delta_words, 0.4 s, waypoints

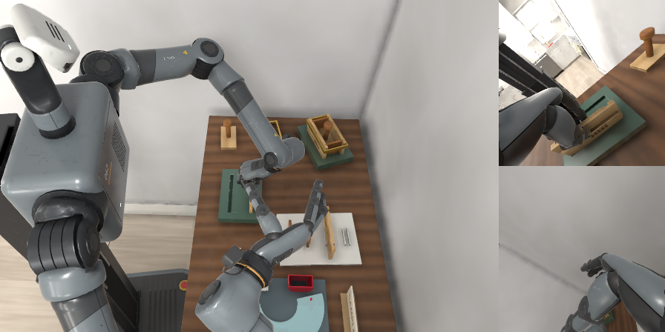R 62 581 386, -5 -3 100, 99 10 6, 96, tips 17 -13 122, 29 106 124, 6 107 125, -18 107 121. L 9 1077 743, -2 100 -1, 100 2 -6, 4, tips 17 -36 123, 24 -56 125, 6 -56 124, -14 -43 56. Camera 2024, 0 80 60, 100 0 0

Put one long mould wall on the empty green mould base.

R right 0 L down 6 near 3 tipaway 2 close 4t505468484i499517492m500515492r500500500
